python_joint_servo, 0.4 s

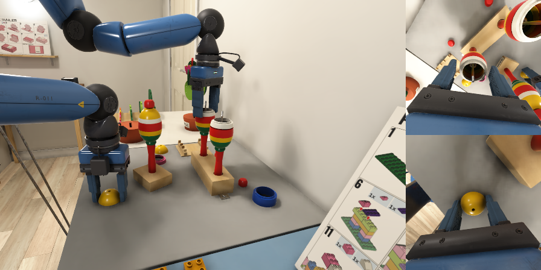R joints -40 -10 90 0 -80 144, 291 -37 14, 0 0 -100, 97 -23 0, 51. L joints -17 25 77 0 -102 144, 561 65 185, 0 0 -100, -80 -60 0, 68. Torso joints 830. Base. Camera 347 -536 339, 31 89 -34, 95 -31 4
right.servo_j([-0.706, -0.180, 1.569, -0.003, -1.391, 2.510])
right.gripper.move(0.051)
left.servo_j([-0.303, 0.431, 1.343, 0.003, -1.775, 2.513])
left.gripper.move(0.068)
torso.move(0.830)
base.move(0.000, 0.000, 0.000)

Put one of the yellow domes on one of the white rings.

right.servo_j([-0.705, -0.181, 1.577, -0.003, -1.398, 2.509])
right.gripper.move(0.039)
